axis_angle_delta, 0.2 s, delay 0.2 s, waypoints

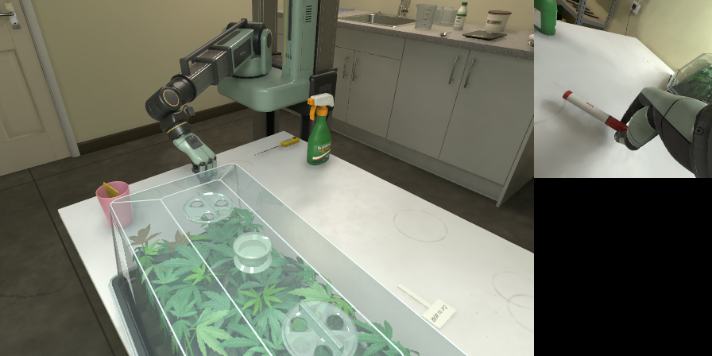R 500 410 40, 0 0 -100, -27 96 0, 2, tips 16 35 123, 16 60 125, 7 44 64, -10 41 57. Camera 886 1164 566, -53 -66 -53, -78 63 0

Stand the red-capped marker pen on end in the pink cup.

position: 1.8 -0.1 2.6; rotation: -0.06 -0.93 -0.36 5.5; gripper: 0.0; thumb: 0.3 2.3 -1.0; index: 0.5 -2.5 -1.1; middle: 0.0 0.1 -0.1; ring: 0.0 0.2 -0.1
